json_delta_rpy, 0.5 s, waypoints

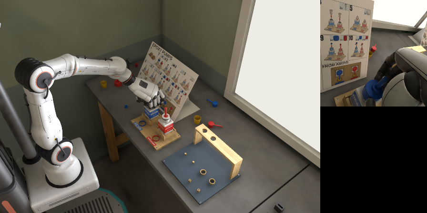R 569 131 949, 13 9 -99, 74 -67 4, 25, tips 23 33 156, 24 99 156, 9 62 105, -14 57 94, -30 55 85. Base. Camera 125 -864 1942, 33 66 -68, 89 -45 -1

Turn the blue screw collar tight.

{"arm": {"position": {"x": 0.4, "y": -0.4, "z": -0.2}, "rotation": {"roll": 0.1, "pitch": 0.2, "yaw": -17.7}, "grip": 0.05, "thumb": {"thumb_x": 1.7, "thumb_y": 21.6, "thumb_z": -8.2}, "index": {"index_x": 3.4, "index_y": -22.4, "index_z": -8.6}, "middle": {"middle_x": 0.0, "middle_y": -0.7, "middle_z": -9.2}, "ring": {"ring_x": 0.1, "ring_y": -0.1, "ring_z": -8.2}, "little": {"little_x": 1.2, "little_y": 1.6, "little_z": -7.0}}, "base": {"forward": 0.1, "left": 0.2, "turn_left": 0.0}}
